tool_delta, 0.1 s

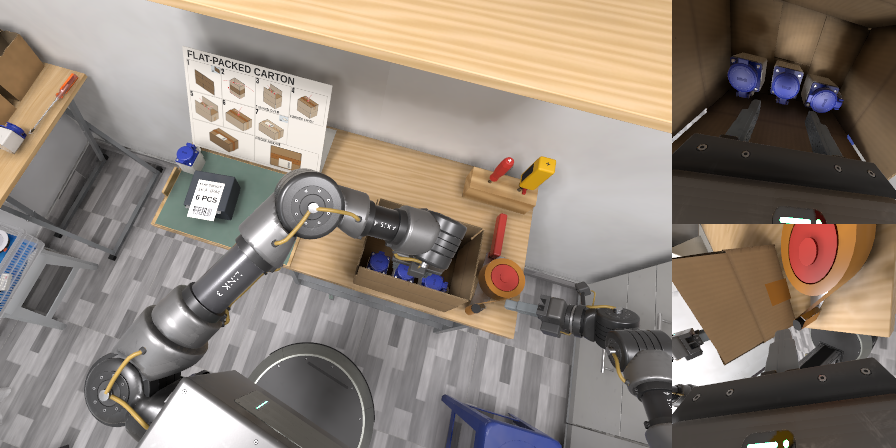R 430 918 116, -70 64 31, 58 77 -27, 0. L 188 891 201, -2 100 -6, 95 0 -30, 63. Base. Camera 1046, 1 94 33, 100 -1 0

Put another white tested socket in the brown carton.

R500500500500500500501 L499500447500500500500 B500500500
